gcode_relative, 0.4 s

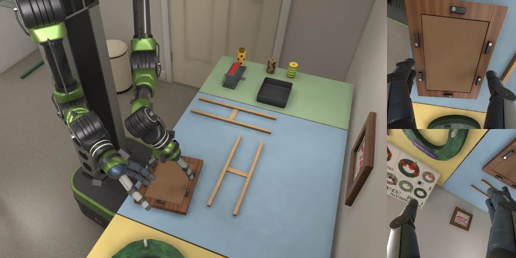R 573 -394 973, 74 16 -66, -55 71 -44, 126, tips 0 -75 146, 12 74 146, -12 74 147. L 506 -216 819, 0 3 -100, 95 31 1, 126, tips 0 77 144, 12 -76 146, -12 -76 146. Base. Camera 969 -777 1722, -39 60 -69, 84 54 0

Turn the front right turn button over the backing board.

T2 G91 G1 X0.3 Y-0.1 Z1.0
